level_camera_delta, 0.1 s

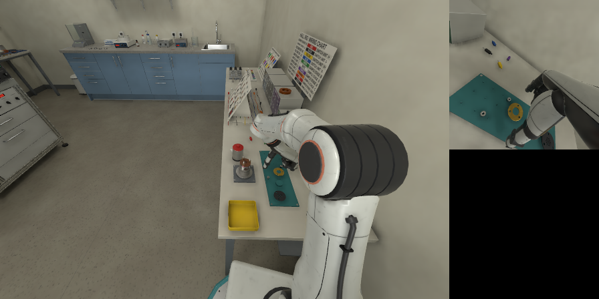R 284 619 547, 0 100 1, 100 0 -1, 91, tips 21 -10 176, 21 141 179, 8 62 106, -14 57 94, -31 55 84. Camera 682, 0 68 73, 100 0 0

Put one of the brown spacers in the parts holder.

R500467499500495499483t500514500i500491500m500500500r500500500l500500500
